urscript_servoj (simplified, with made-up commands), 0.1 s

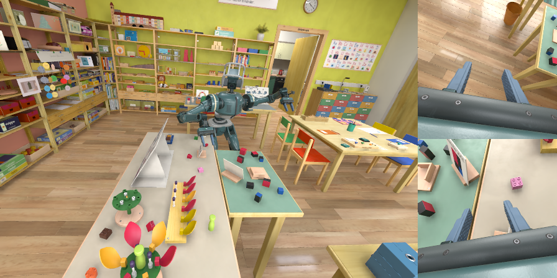R joints 26 69 -11 103 -120 65 19, 547 -452 133, 72 0 -69, -2 -100 -1, 58. L joints 76 99 -43 121 -84 70 17, 416 409 303, 74 -11 -67, -16 -99 -1, 56. Torso joints 244. Base. Camera 1511 -938 695, -80 40 -44, 41 91 9
right: servoj([0.4518, 1.1957, -0.1943, 1.7941, -2.0920, 1.1387, 0.3293])
right: rq_move(120)
left: servoj([1.3239, 1.7341, -0.7532, 2.1097, -1.4742, 1.2297, 0.2982])
left: rq_move(125)
set_torso([0.244])
set_base([0.000, 0.000, 0.0000])

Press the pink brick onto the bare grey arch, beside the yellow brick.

right: servoj([0.4907, 1.1633, -0.2212, 1.7248, -2.0955, 1.1271, 0.2754])
set_base([0.000, 0.000, 0.0001])
